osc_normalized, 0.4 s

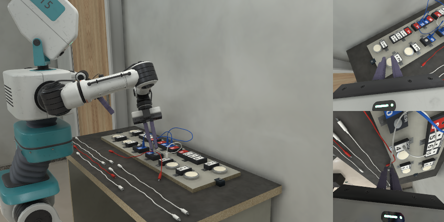R 444 -211 122, -9 -49 -87, 88 -45 16, 11. L 501 338 179, 53 -23 -82, -40 -92 0, 19. Base. Camera -234 -1322 554, 55 81 -21, 82 -56 -3

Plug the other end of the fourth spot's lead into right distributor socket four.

[0.298, -0.101, 0.108, 0.322, -0.264, -0.203, 1.00, 0.000, 0.000, 0.000, 0.000, 0.000, 0.000, 0.71, 0.000, 0.000, 0.000]
